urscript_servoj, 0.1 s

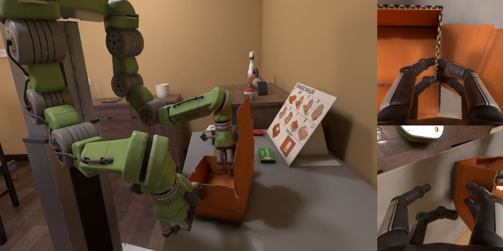R joints 25 -4 51 57 148 154 13, 487 -248 885, 1 54 -84, 2 84 54, 69, tips 18 -25 146, 18 60 147, -18 61 147, -18 22 110. L joints -11 -7 42 73 45 -128 -34, 509 119 837, 10 0 -99, 1 100 0, 0, tips 18 1 144, 18 -14 148, -18 -7 140, -18 7 139. Torso joints 723. Base. Camera 685 -691 1255, -36 89 -29, 93 35 -7
servoj([0.4277, -0.0613, 0.8912, 1.0032, 2.5776, 2.6860, 0.2266]) # right
rq_move(116) # right
set_thumb([0.018, -0.025, 0.146]) # right
set_index([0.018, 0.060, 0.147]) # right
set_middle([-0.018, 0.061, 0.147]) # right
set_ring([-0.018, 0.022, 0.110]) # right
servoj([-0.1910, -0.1143, 0.7302, 1.2763, 0.7804, -2.2393, -0.5971]) # left
rq_move(255) # left
set_thumb([0.018, 0.001, 0.144]) # left
set_index([0.018, -0.014, 0.148]) # left
set_middle([-0.018, -0.007, 0.140]) # left
set_ring([-0.018, 0.007, 0.139]) # left
set_torso([0.723])
set_base([0.000, 0.000, 0.0000])

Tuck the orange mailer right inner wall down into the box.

servoj([0.3637, -0.0659, 0.9313, 1.0177, 2.5526, 2.7327, 0.2591]) # right
rq_move(115) # right
set_index([0.018, 0.061, 0.147]) # right
set_ring([-0.018, 0.022, 0.103]) # right
servoj([-0.2053, -0.1782, 0.6921, 1.3853, 0.6747, -2.1030, -0.6568]) # left
set_thumb([0.019, 0.000, 0.142]) # left
set_index([0.018, -0.006, 0.145]) # left
set_middle([-0.018, 0.006, 0.133]) # left
set_ring([-0.018, -0.006, 0.133]) # left
set_base([0.000, 0.000, 0.0001])
